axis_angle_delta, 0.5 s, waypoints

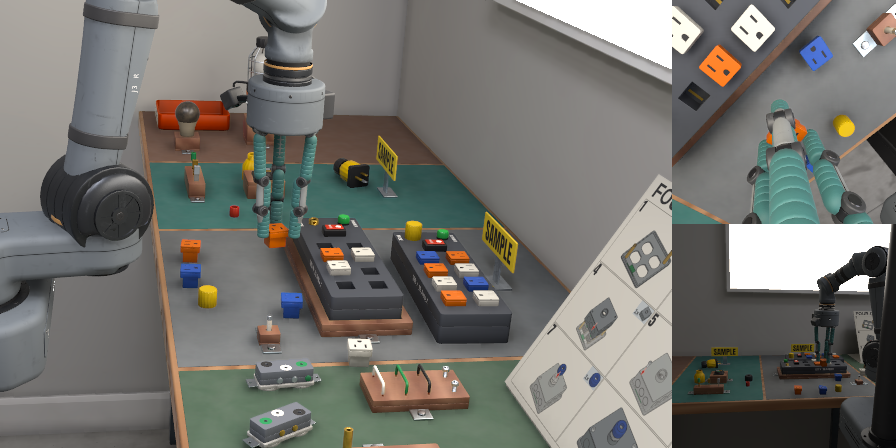R 453 147 923, 0 0 -100, -4 -100 0, 33. Base. Camera 229 -1182 1425, 21 91 -34, 98 -20 7

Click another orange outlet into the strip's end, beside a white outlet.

position: 4.5 -4.8 0.0; rotation: 0.01 -0.01 1.00 34.8; gripper: 2.1
base: 0.0 0.0 0.0
